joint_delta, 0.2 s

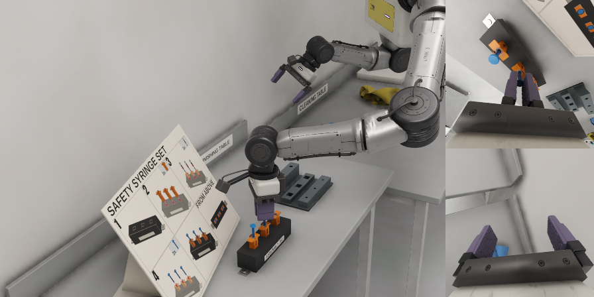R joints -28 17 -9 140 -3 -69 148, 314 -238 151, 67 0 -74, 58 -62 52, 94. L joints 33 53 -45 81 -120 81 21, 504 452 106, 0 0 -100, 7 -100 0, 13. Torso joints 560. Base. Camera 682 1614 837, -7 -90 -43, -99 10 -5

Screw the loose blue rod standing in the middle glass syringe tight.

L520512461501519482245496 B500500500
